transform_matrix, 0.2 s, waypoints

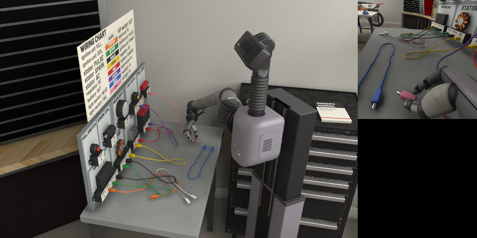R 70 -493 27, -18 64 -75, 96 27 0, 3, tips 14 28 104, 13 49 105, 6 38 52, -9 35 47. Base. Camera 836 1043 1122, -35 -80 -49, -91 40 -1
matrix: -0.204 0.963 -0.179 0.070 0.720 0.271 0.639 -0.493 0.664 0.002 -0.748 0.027; gripper: 0.003; thumb: 0.014 0.028 0.104; index: 0.013 0.049 0.105; middle: 0.006 0.038 0.052; ring: -0.009 0.035 0.047
base: 0.000 0.000 0.000

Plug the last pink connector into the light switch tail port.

matrix: -0.372 0.883 -0.285 0.061 0.697 0.469 0.543 -0.487 0.613 0.004 -0.790 0.065; gripper: 0.000; thumb: 0.014 0.038 0.102; index: 0.015 0.039 0.102; ring: -0.009 0.036 0.047
